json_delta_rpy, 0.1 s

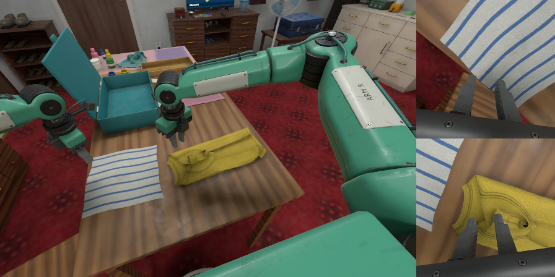R 569 -54 118, 3 1 -100, 57 -82 1, 24. L 599 245 113, -1 0 -100, -82 -57 0, 27. Base. Head -18 46. Camera 133 -24 570, 66 -21 -72, -31 -95 0

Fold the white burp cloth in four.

{"right": {"position": {"x": 7.5, "y": 10.7, "z": -1.7}, "rotation": {"roll": 0.1, "pitch": 0.0, "yaw": 3.8}}, "left": {"position": {"x": 5.9, "y": 2.2, "z": -3.5}, "rotation": {"roll": -0.1, "pitch": 0.0, "yaw": -2.3}}}
